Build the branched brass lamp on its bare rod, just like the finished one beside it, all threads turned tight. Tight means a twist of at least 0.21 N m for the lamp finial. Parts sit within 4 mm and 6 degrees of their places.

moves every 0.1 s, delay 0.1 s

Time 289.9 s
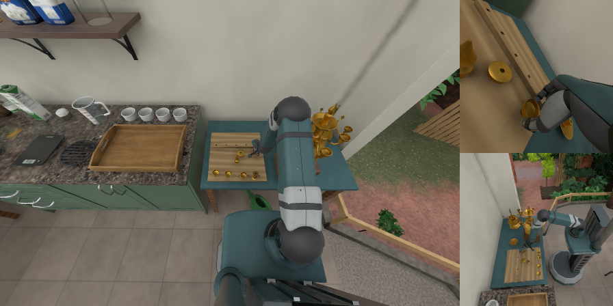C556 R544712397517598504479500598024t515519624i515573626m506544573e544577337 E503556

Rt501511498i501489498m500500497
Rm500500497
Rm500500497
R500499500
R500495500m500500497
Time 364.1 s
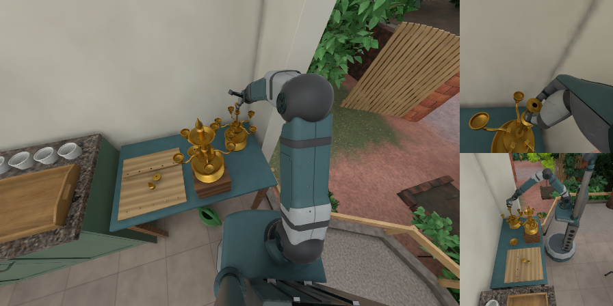C556 R511642424465593514529497596008t515530624i515562625m507545563e535548314 E503556

R501539500
R501534499
R500526499
R500517500
R501510500
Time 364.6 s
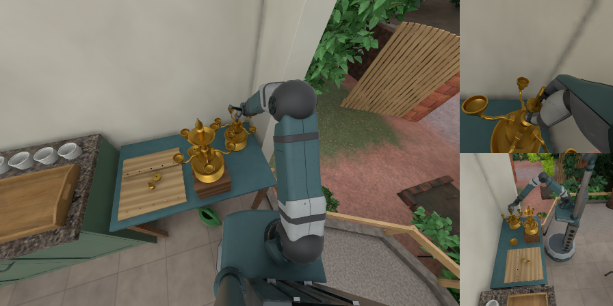C556 R511662424465593513529497596008t516530624i515562625m507545563e534557323 E503556

hold
R500500499
hold
R500500500
Rt501513496i502488496
Rt501504499i501496499
Rt500499500i500501500
Rt500497500i500503500
Rt500495500i500505500
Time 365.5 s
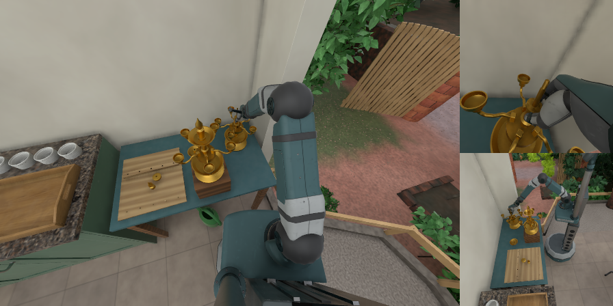C556 R511664424465593514529497596011t516528624i515563626m507545563e534558324 E503556

Rt500491500i500510500m500498503
Rt500494500i500508500m500498507
Ri500504500m499498508
Rm499500506
Rm500501505
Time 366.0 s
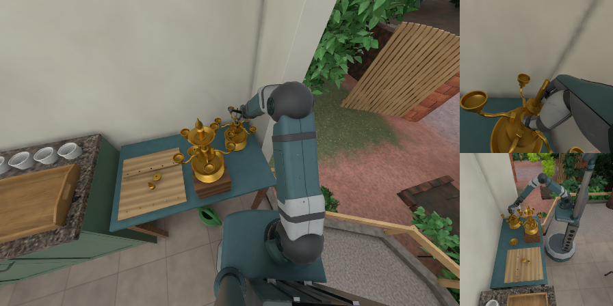C556 R511664424465593514529497596022t516521624i515572626m506543570e534558324 E503556

Rm500500502
Rm500501502
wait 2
R502495499t500489500i500512500
R505488498500501500500t500488500i500513500
R509476496500502500500
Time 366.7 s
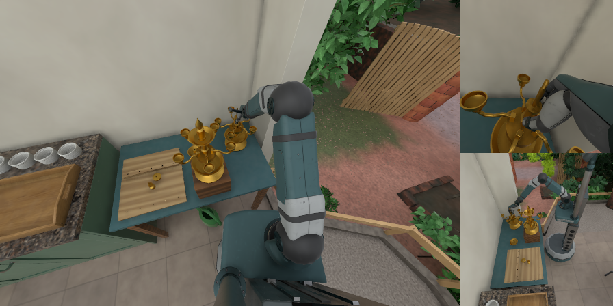C556 R512662423465593514529497596030t516516624i515578626m506544574e534556322 E503556

R510465494500502501500
R506454491500503502500
R498446487501502503500
R487444481501501504500t500499500
R477448476501500505500
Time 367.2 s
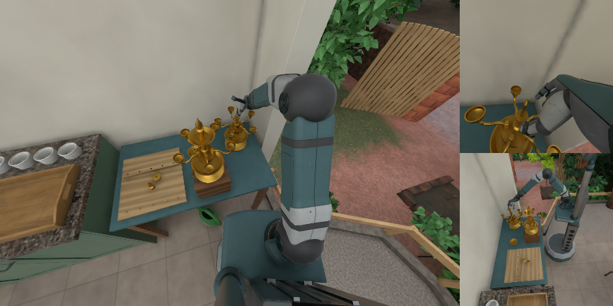C556 R514642419463592516533497594041t515509624i515585626m506544574e536546311 E503556

R470453472501500506500
R466456470501499506500
R464457469501498506500
R463457469501497506500
R464458470501497507500
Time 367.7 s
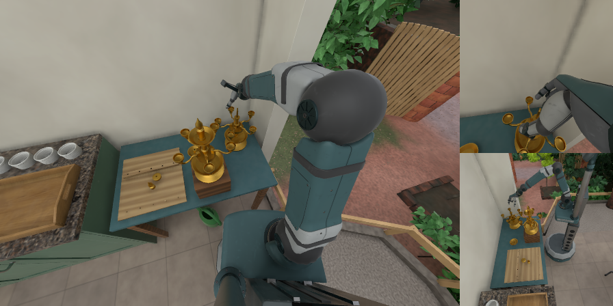C556 R497614403452586518532498595042t516508624i515585626m506544574e536533286 E503556

R466460471501497507500
R471465475500497506500
R476471479500498505500
R482480486500498503500
R488488491499499502500
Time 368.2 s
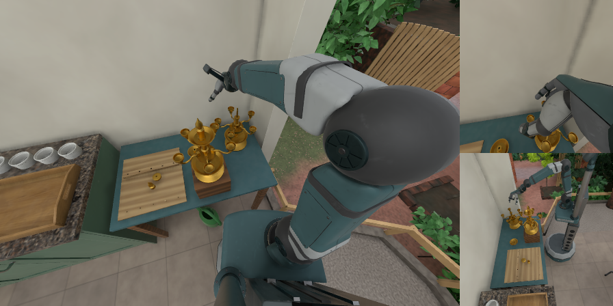C556 R482596391444581517528499596042t516508624i515585626m506544574e538530275 E503556

R494495496
hold
hold
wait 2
B500500498
B499500494
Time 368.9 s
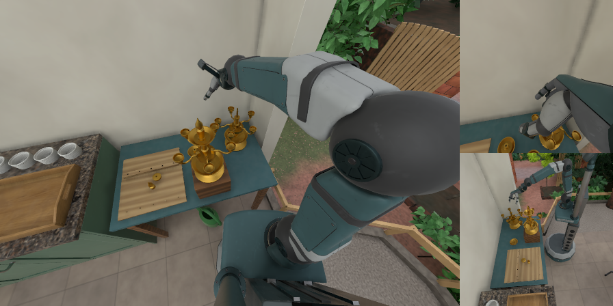C556 R479593388442580516527501596042t516508624i515585626m506544574e538530273 E503556

B498500486
B497500478
B496500471
B495500465
R501499500 B494500459
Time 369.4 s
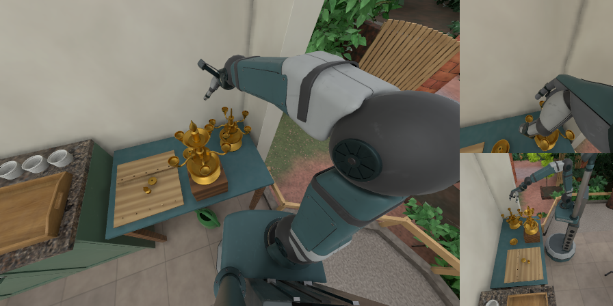C556 R479593388442580516527501596042t516508624i515585626m506544574e538530273 E503556

B493500453
B493500447
B492500441
B491501436
R501500500 B490501432
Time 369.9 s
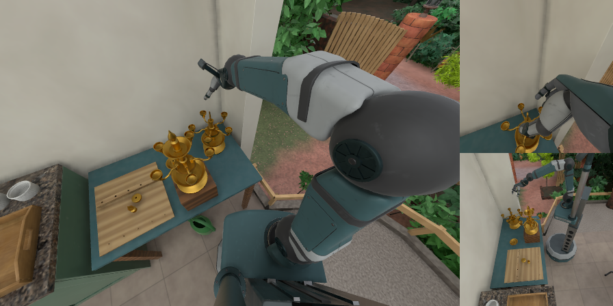C556 R479593388442580516527500596042t516508624i515585626m506544574e538529273 E503556

B490501428
B489501425
B489501422
B489501420
R501500500 B489501418
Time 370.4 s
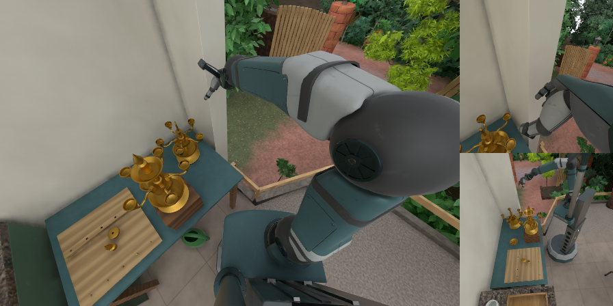C556 R480593388442580516528500596042t516508624i515585626m506544574e538530273 E503556

B488501416
B488501416
B488501417
B488501418
B489501420
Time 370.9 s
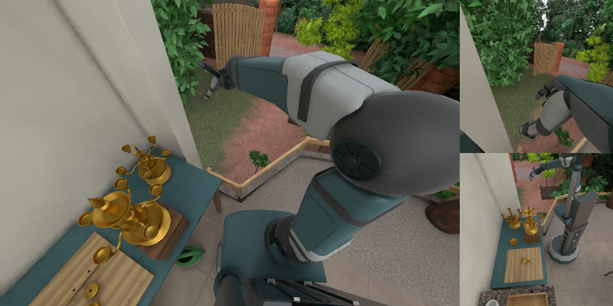C556 R480593388442580516528500596042t516508624i515585626m506544574e539530272 E503556

B489501421
B489501424
B490501427
B490501431
B491501435
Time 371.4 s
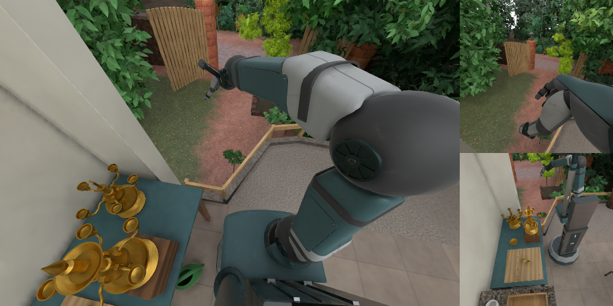C556 R480593389442580516528500596042t516508624i515585626m506544574e539529272 E503556

R500500500 B492501440
B493501446
B493501452
B494501457
B495501464
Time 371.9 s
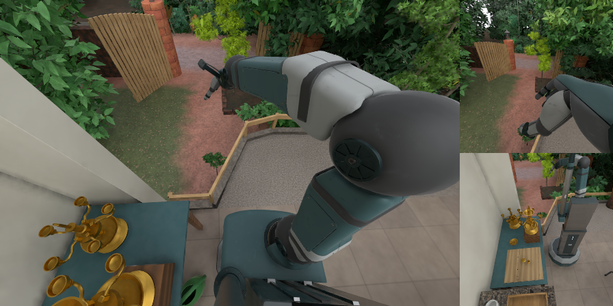C556 R480593388442580516528500596042t516508624i515585626m506544574e538530273 E503556

R500500500 B496500470
B497500477
B498500484
R499500499 B498500491
B498500499
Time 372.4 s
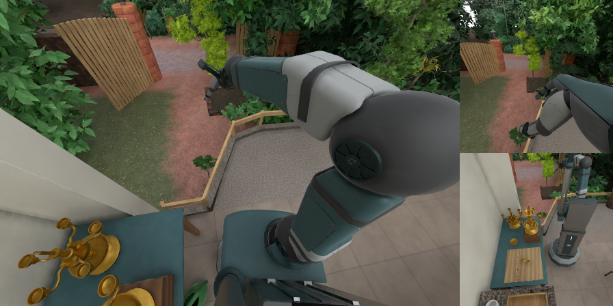C556 R479593388442580516527500596042t516508624i515585626m506544574e538530273 E503556

B493500510
B484500523
R499499498501500500500 B475500536
B467499548
B460498559
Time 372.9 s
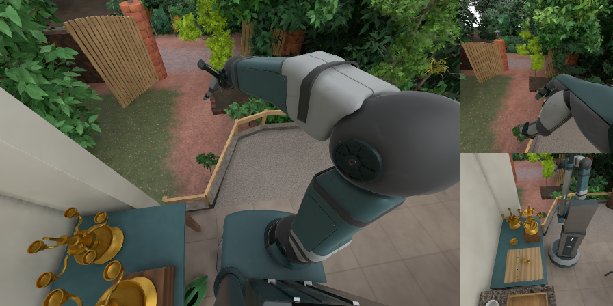C556 R479593388442580516527500596042t516508624i515585626m506544574e537529270 E503556

R500499499 B454497567
R500499498500500500500 B449497572
B446496576
B444496579
B444495578
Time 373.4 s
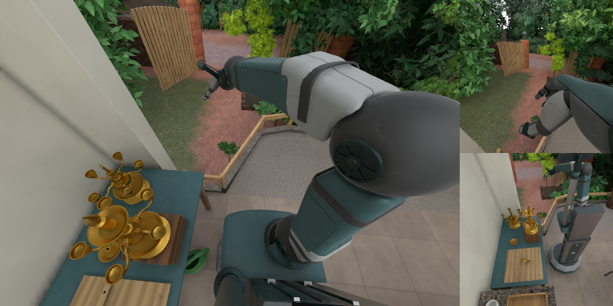C556 R479593388442580516527500596042t515508624i515585626m506544574e538529273 E503556

B445496576
B448496571
B452496566
B458497558
B464497547
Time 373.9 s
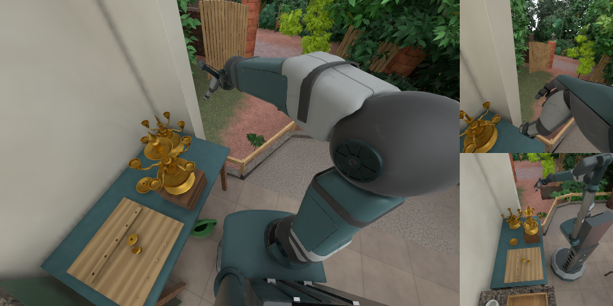C556 R479593388442580516527500596042t516508624i515585626m506544574e538529273 E503556

R501500502 B472498537
B480498525
R501501502 B489499512
B498499507
R501501502 B508499514
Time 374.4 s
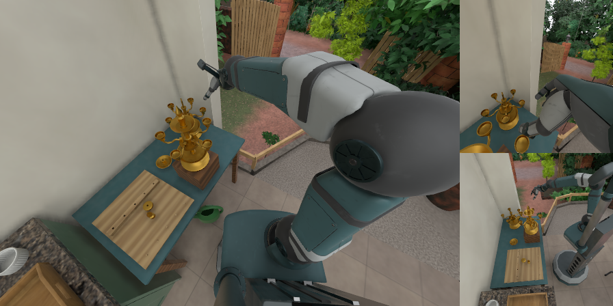C556 R479592388442580517527500596042t516508624i515585626m506544574e538529273 E503556

B517499531
R499500501 B525500550
R498500500 B531501564
B535502571
B537502573
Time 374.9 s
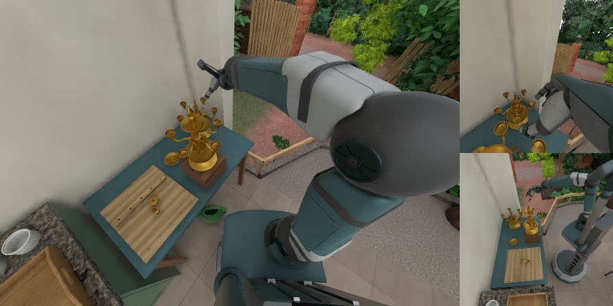C556 R479592388442580516527500596042t515508624i515585626m506544574e537529275 E503556

R499500500 B536502571
R499500500 B533502566
B528501556
B521501542
R501500499 B512500525
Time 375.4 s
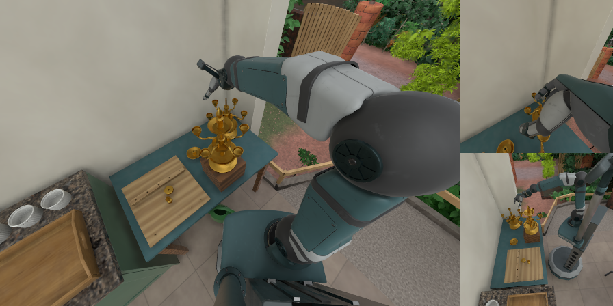C556 R479593388442580516527500596042t515508624i515585626m506544574e538529273 E503556

R501499499
R502499499
hold
hold
hold
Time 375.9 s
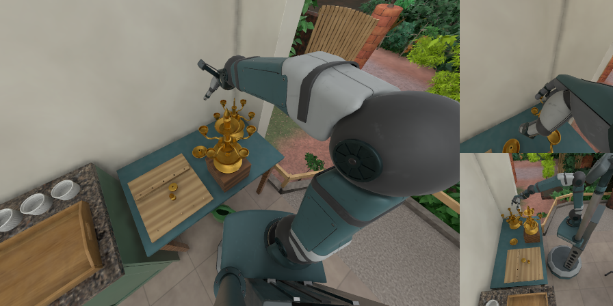C556 R479593388442580516527500596042t515508624i515585626m506544574e538529273 E503556

hold
hold
hold
R496503498500499500500
R491507494499498500500
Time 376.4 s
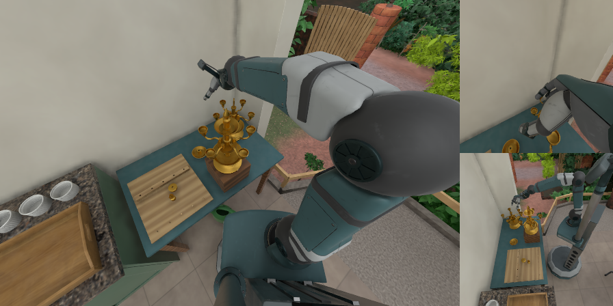C556 R479593388442580516527500596042t515508624i515585626m506544574e538529273 E503556

R483513488498496499500
R474518483497494499500
R465525478497492499500
R459531474496491499500
R457534471496490498500
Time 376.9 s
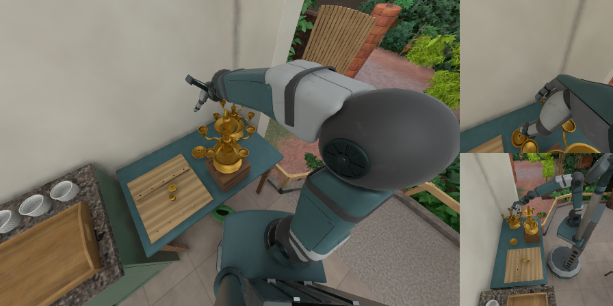C556 R466603379442581507517504599042t515508624i515585626m506544574e535530274 E503556

R456535471497490498500
R457537471497490499500
R457538471497491499500
R457539471497491499500
R457540471497490498500
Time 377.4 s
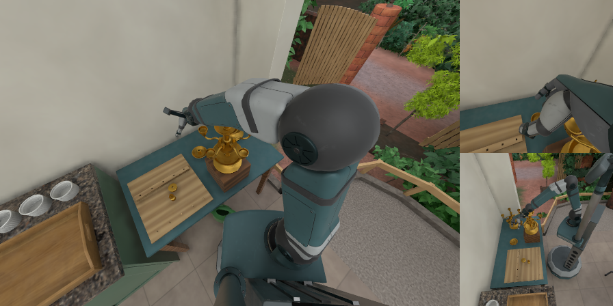C556 R441625362445583490497510599042t515508624i515585626m506544574e523534283 E503556

R457539471497490498500
R457538472497491498500
R458540473497492497500
R459541474497492497500
R463545475498493499500
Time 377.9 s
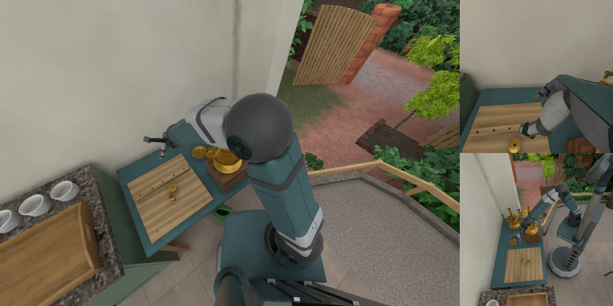C556 R419648348453585476481517597042t515508624i515585626m506544574e505544290 E503556

R470550477500494501500
R482555480502496504500
R493558483504497507500
R504559487506499510500
R511557490506500511500
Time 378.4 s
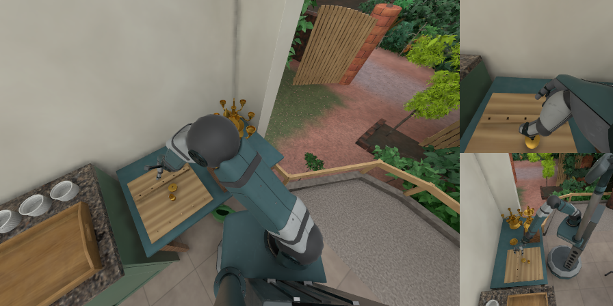C556 R410677338448582476473510596042t516508624i515585626m506544574e488559296 E503556

R514549494506501510500
R513539497505501508500
R508527499
R504517500501501502500
R501508500
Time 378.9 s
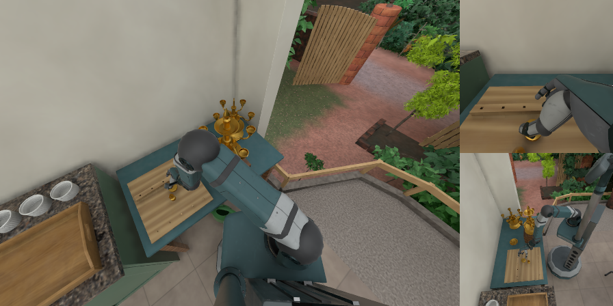C556 R415696336439577483473500596042t515508624i515585626m506544574e481573302 E503556

hold
hold
hold
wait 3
R500505500t500503500i500498500
R500513500t500507500i500494500m500500498
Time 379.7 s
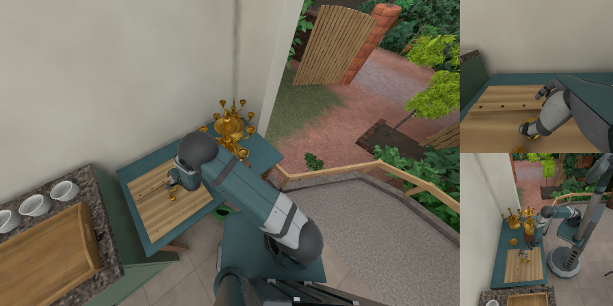C556 R415698336438577483473500596041t515508624i515585626m506544574e480576303 E503556

R500522500t500503500i500498500m500499500
R501529500t500499500i500501500m500500501
R501532500m500500501
R501531500
R500524500
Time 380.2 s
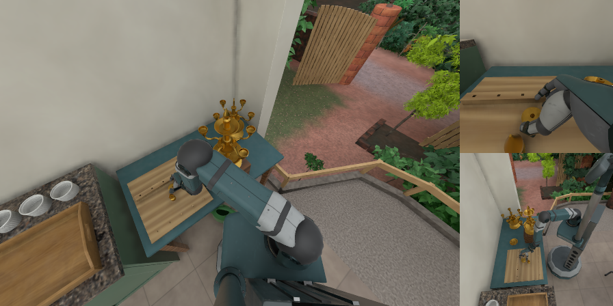C556 R415711336438577483473500596039t515510624i515584626m506544574e476586305 E503556

R500516501
R501507501
hold
R501500500
R500500500
Rt500505500i500496500
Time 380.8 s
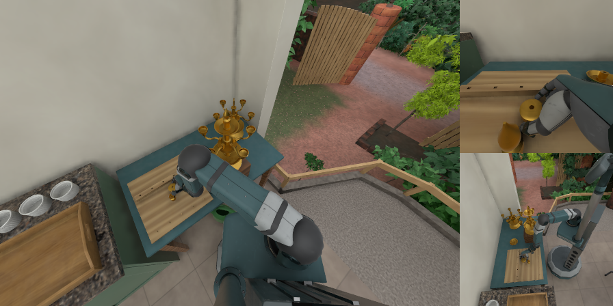C556 R415717336438577483474500596039t516510624i515584626m506544574e475593306 E503556

hold
Rt500505500i500496500
Rt500504500i500495500
Ri500495500
Rt499504500i499495500
Rt500502500i500497500
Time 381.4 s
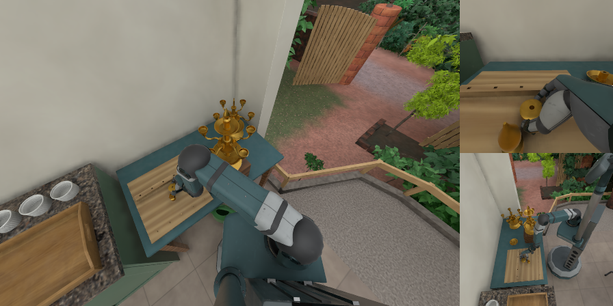C556 R415717336438577483474500596030t516515624i515577626m506544574e475593306 E503556

Rt500508499i501492499m500500498
Rt501514498i502486497m500500497
Rt501516498i502484497m500500497
Rt500517497i501483497m500500497
Rm500500497
Rm500500497
Rt501516497m500500497
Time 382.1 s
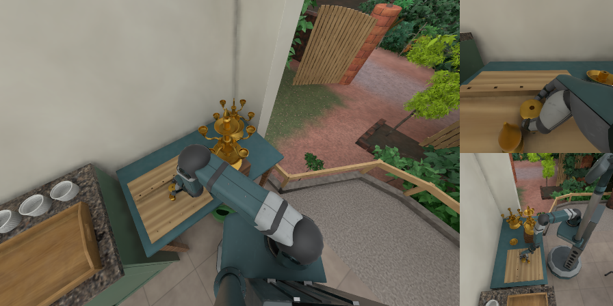C556 R415717336438577483474500596028t515517624i515576625m506544568e475593306 E503556

hold
R500499500m500500497
R500494500
R500487500t501517497m500500497
R500474500
R500462500
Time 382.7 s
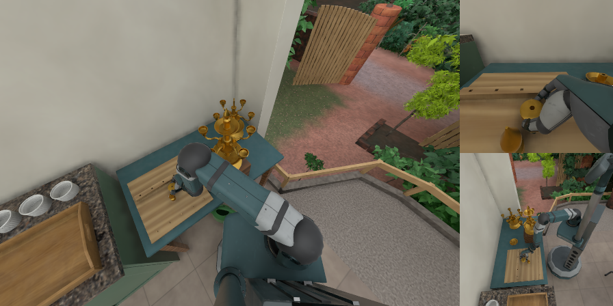C556 R415713336438577483474500596028t515517624i515576626m506544564e475591306 E503556

R500452499m500501499
R498445497499499499500
R497441495
R497439495499499499500
R498437496499499498500
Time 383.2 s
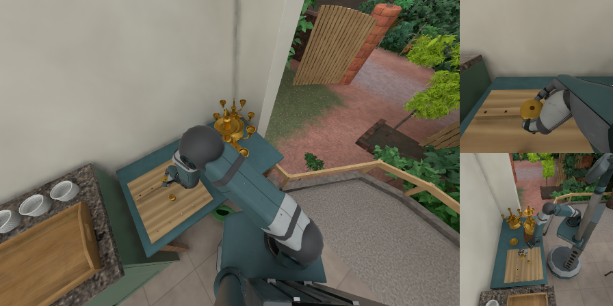C556 R414685335439577482473501596029t515517624i515576626m506545563e484568300 E503556

R499436497499499498500
R501436499499500498500
R504436502499501498500
R509437507499502499500
R513439512499503499500
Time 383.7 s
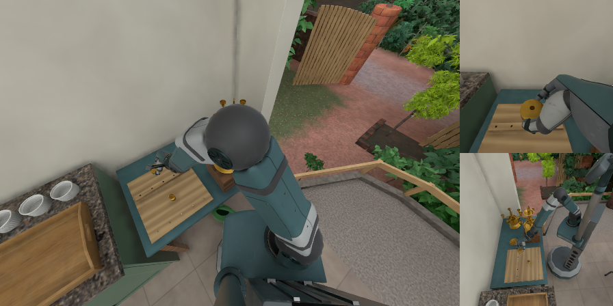C556 R416648336442579481474504596028t515517624i515576626m506545563e506541285 E503556

R519443519499505499500
R524448526500507499500
R529454531500508500500
R533460536500509500500
R536466540501510500500
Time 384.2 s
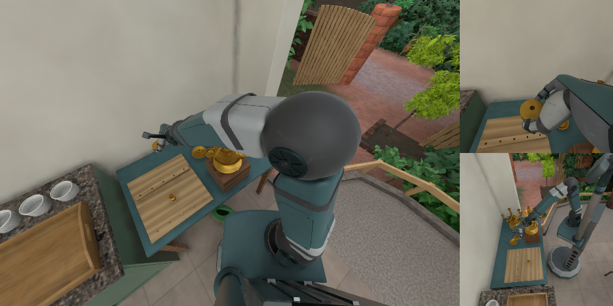C556 R430621350440579488487505599028t515517624i515576626m506545563e523533278 E503556

R538470542501511500500
R540475544501512501500
R542478545501512501500
R542481547501512501500
R543485547501512500500
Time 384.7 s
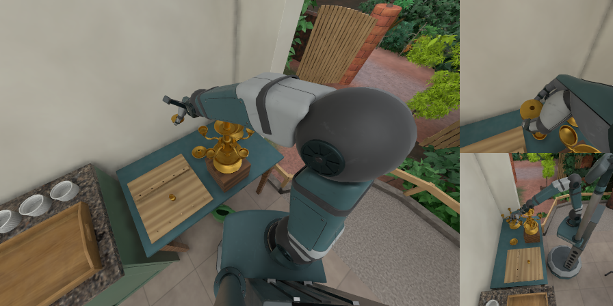C556 R449608371438579501506504600028t515517624i515576626m506545563e530531277 E503556

R543488548502512500500
R544490549502512501500
R544493549502512501500
R543498549502511500500
R543503550502511500500
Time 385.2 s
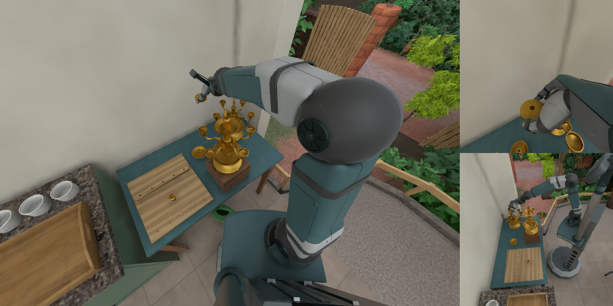C556 R471602397439578516528502596028t515517624i515576626m506545563e532532283 E503556

R542508551501510501500
R540515550501510501500
R539521549501509500500
R537527549501508500500
R534531547501507500500
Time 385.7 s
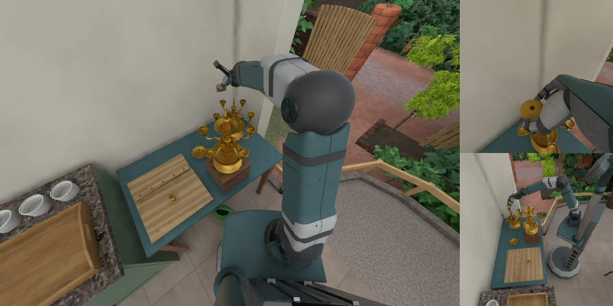C556 R492609423442577527544501590028t515517624i515576626m506545563e532539299 E503556

R531537544501506500500
R528540540501506500500
R522540530501504500500
R515537520501503500500
R508528510
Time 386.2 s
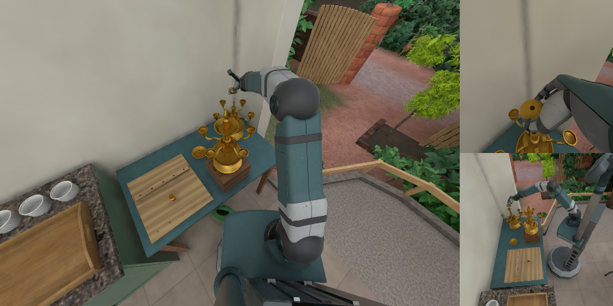C556 R505629443445577533552501585028t515517624i515576626m506545563e534553319 E503556

R503517504
R502507501
hold
hold
hold
hold
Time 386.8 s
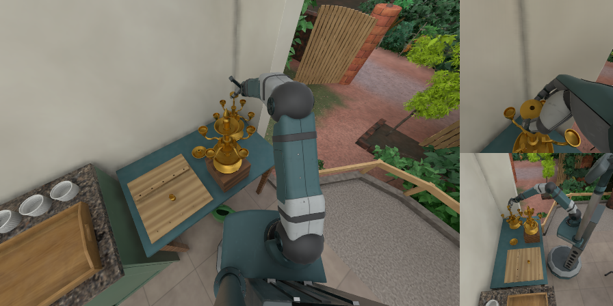C556 R507636445446577534553500585028t515517624i515576626m506545563e534558323 E503556

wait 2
R500503500501500501500
R500508500
R500512500
R500514500500500501500
R500514500
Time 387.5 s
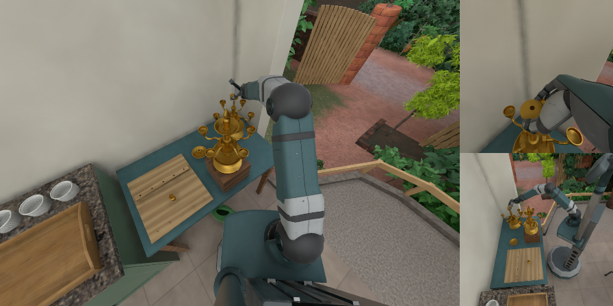C556 R507640445445576535554500584028t515517624i515576626m506545563e534559324 E503556

R501515499
R501517499500500500500
R501519500
R500522500
R500523500
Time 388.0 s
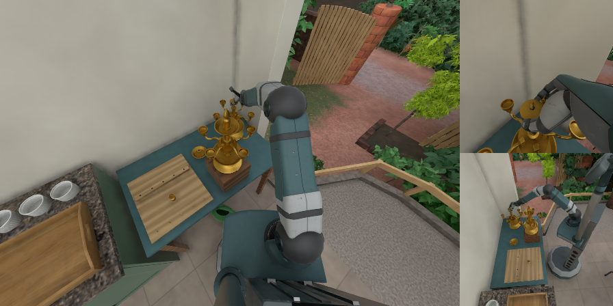C556 R507649445445576535554500584029t515517624i515576626m506545563e533563328 E503556

R501519499
R501511500
R501505500
hold
Rt503516498
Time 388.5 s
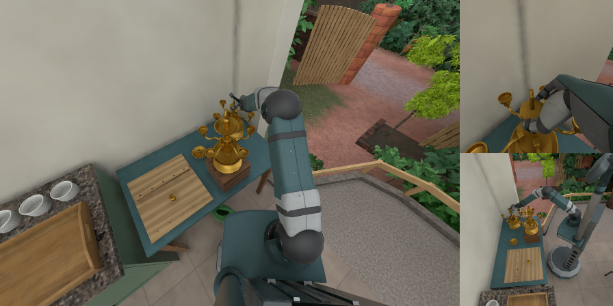C556 R507657445445576535554500584029t515517624i515576626m506545563e533567331 E503556

hold
R500500500t502512498i502488498
Rt500505499i501496499
Rt499499500i500501500
Rt499497500i499503500
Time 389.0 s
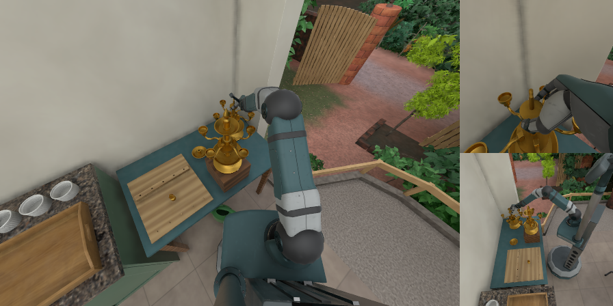C556 R507657445445576535554500584030t515515624i515576625m506545563e533567331 E503556

Rt499495500i499505500
Rt500490500i500512500m500499505
Rt500493500i501509500m500498507
Rt500496500i501505500m500498508
Rm500500506
Rm500501504
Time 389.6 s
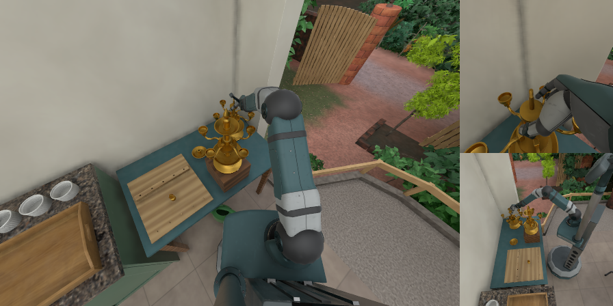C556 R507657445445576535554500584044t515506624i515587626m506543570e533567331 E503556

hold
Rt500501500
Rm500500501
R501499499
R503496498
R506492496501501500500
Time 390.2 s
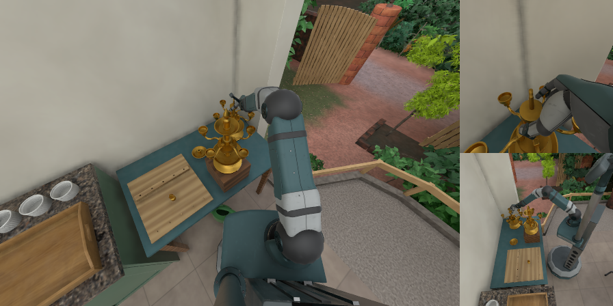C556 R507657445445576535554500584044t515507624i515587626m506544574e533567331 E503556

R510485493
R514482491500502500500
R516485490499501498500
R517492489499498494500
R521500488499495489500
